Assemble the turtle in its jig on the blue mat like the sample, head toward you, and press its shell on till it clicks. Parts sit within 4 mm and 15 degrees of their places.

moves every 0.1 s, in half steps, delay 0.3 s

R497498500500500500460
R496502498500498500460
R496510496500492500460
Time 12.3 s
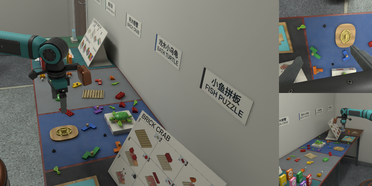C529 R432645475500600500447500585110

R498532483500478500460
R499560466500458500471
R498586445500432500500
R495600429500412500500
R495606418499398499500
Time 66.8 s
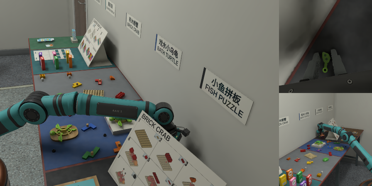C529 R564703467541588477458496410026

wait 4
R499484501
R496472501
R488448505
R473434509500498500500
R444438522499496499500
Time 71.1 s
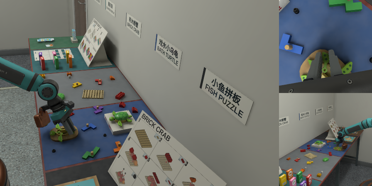C529 R438698496544589486478495403017

R497504500
R497506500
R499506501
R499506501
R499506501
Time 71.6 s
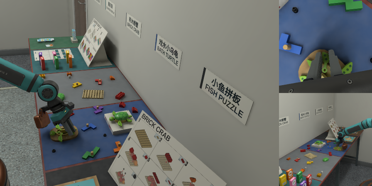C529 R438699496544589486478495403017

R497506500
hold
R497500500
hold
hold
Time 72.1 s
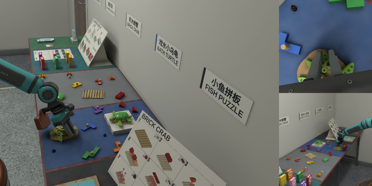C529 R438701496544589486478495403017

R499498501500500500510
R499498501500500500507
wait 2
R497492500
R497482500
R494468505501502499500
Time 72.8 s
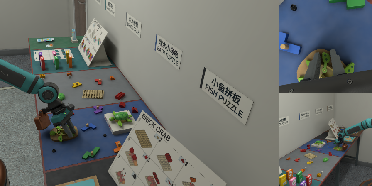C529 R438701496544589486478495403024

R488452522506508500500
R478450547511518503540
R462462583518532508540
R448482612524542511540
R439494635526550514527
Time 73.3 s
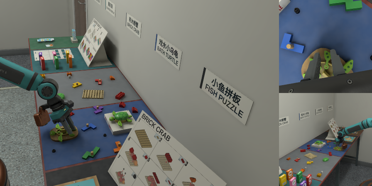C529 R437694499543589486473498404030

R434498644528554515500
R433498649528558515500
R431500650526560517500
R431500650525560518500
R431500650523560519500
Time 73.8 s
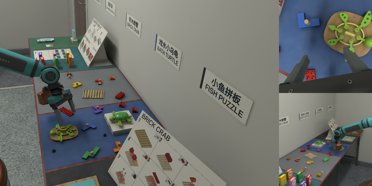C529 R425692527530595490439510421078

R431500650520560519500
R431498650519560521500
R433498649516560521500
R437500639513556520500
R447502617511548517500
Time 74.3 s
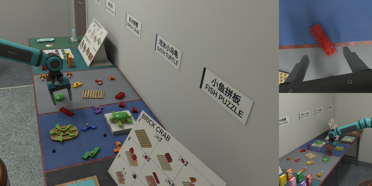C529 R410692559513599495409510459078

R461508585508536514500
R475516550505522509500
R486522523
hold
hold
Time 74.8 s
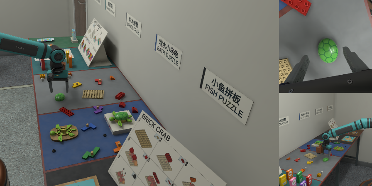C529 R400693583500600499400500491078

hold
hold
R500498500
hold
R501500499
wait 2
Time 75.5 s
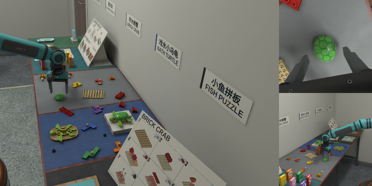C529 R399696584500600500400500492078

hold
R501500499
R501506499500500500489
R500516497
R499526499
R499530499
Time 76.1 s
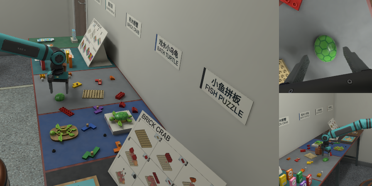C529 R400696584500600500400500492070

R500530500
R499524499
R499516499
hold
hold
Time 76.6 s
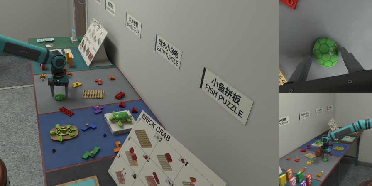C529 R400703584500600500400500492067

hold
R497498500500500500478
hold
hold
R499498499
hold
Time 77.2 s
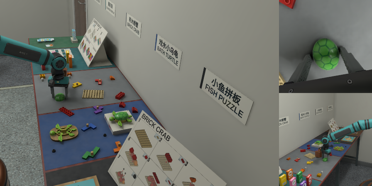C529 R400704584500600500400500492057

hold
hold
hold
hold
R497498497
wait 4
R499488499
R500476497
R502452493500502500500
R505436482500508500500
R512438454500520500500
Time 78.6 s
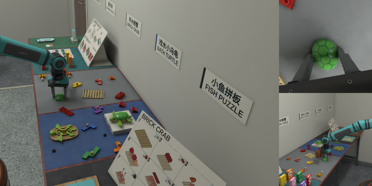C529 R400704584500600500400500492056

R523454425501534499500
R534476390500548500500
R542490369500556500500
R546496355499562499500
R548498351499564499500
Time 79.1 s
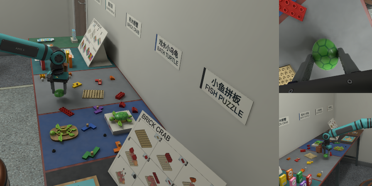C529 R403693575500600500400500506056

R548498348499566499500
R548498348497566500500
R546498349497566500500
R548498351497564500500
R546498352499564499500
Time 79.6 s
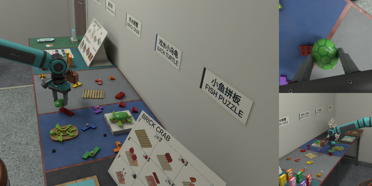C529 R413692543500600501414499552056

R544500359499562499500
R536506380497552500500
R528512406497540500500
R518518443497524500500
R508518471
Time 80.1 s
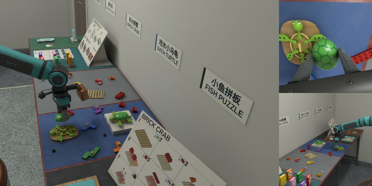C529 R423692512500600502449499586056

R500512492499504499500
R499504499
hold
hold
hold
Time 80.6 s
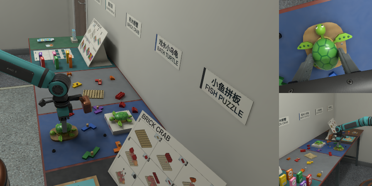C529 R426696501500600500462500592056

hold
R497496503
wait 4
R499500501
R499502501
R499506501501500501500
R497508500
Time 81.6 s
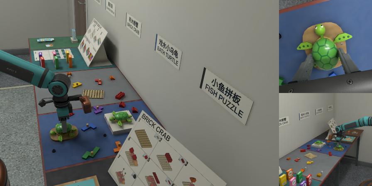C529 R426696502500600500462500593056

R497512500
R497516500
R497518500
R499520501
R497516500
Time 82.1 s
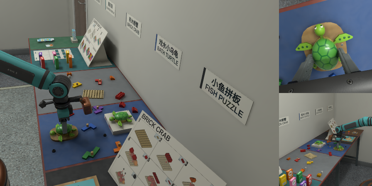C529 R426697502499600501462499593056

R497522500
R497524500
hold
R499524501
hold
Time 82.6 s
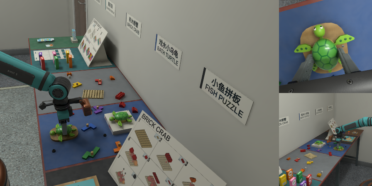C529 R426699502500600501462499593056

hold
hold
R497518500
R497510500
R497504500
R497498500500500500512
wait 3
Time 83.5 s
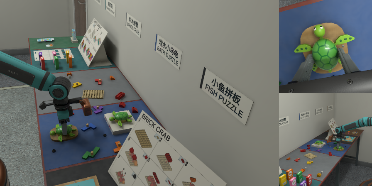C529 R426700502499600501462499593068

R499494501
R499488501
R497480500500500500522
R493458498
R486434497
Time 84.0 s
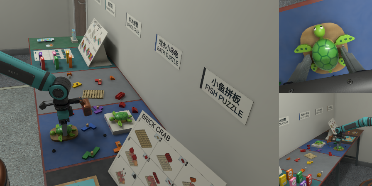C529 R427699502499600501462499593068

R471412489
R457404483
R455410484
R465424489
R482448495
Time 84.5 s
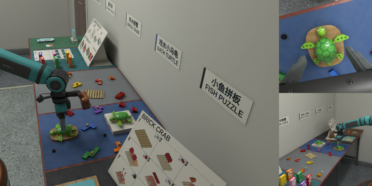C529 R423685500499600501462499593090

R492472497
hold
R497496500
hold
hold
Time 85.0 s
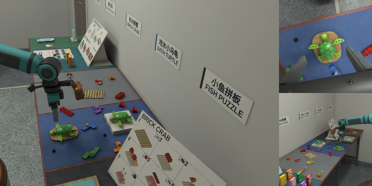C529 R418675498499600501462499593090

hold
hold
hold
hold
hold
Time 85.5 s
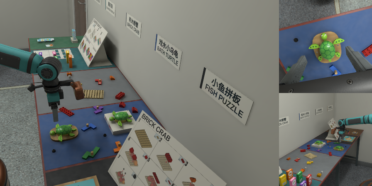C529 R418675498499600501462499593090

hold
hold
hold
hold
hold
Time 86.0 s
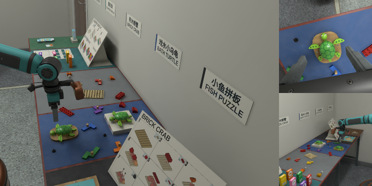C529 R418675498499600501462499593090

done
